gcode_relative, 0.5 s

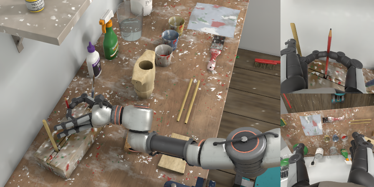R 592 -282 439, 0 0 -100, 0 100 0, 126, tips 0 -75 145, 23 74 147, 0 74 147, -23 74 147. L 947 363 177, 98 17 0, 17 -98 1, 0, tips 0 12 129, 23 -87 141, 0 -6 131, -23 -86 142. Camera 503 870 1009, 23 -59 -77, -94 -33 -2

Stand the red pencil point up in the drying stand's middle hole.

T2 G91 G1 X-0.1 Y-0.2 Z-35.0 A0.1 B0.4 C-0.5 S0.0
